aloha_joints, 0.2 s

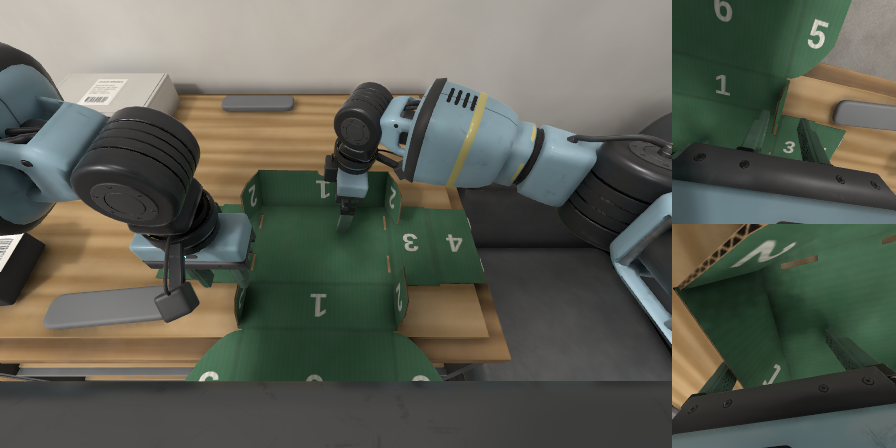R joints 105 15 -86 80 77 -79 -25, 560 -12 839, 8 14 -99, -100 0 -8, 110. L joints 137 41 -111 134 95 -75 89, 359 154 919, 1 1 -100, 1 100 1, 40. Torso joints 396. Base. Head 0 55. Camera 190 0 1289, 57 0 -82, 0 -100 0
[2.397, 0.709, -1.940, 2.330, 1.662, -1.302, 1.552, 0.36, 1.837, 0.254, -1.507, 1.394, 1.350, -1.386, -0.436, 1.00, 0.396, 0.000, 0.000, 0.000, -0.001, 0.959]

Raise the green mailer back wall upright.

[2.396, 0.710, -1.941, 2.330, 1.661, -1.301, 1.551, 0.36, 1.822, 0.252, -1.512, 1.386, 1.338, -1.371, -0.438, 1.00, 0.396, 0.000, 0.000, 0.000, -0.003, 0.959]
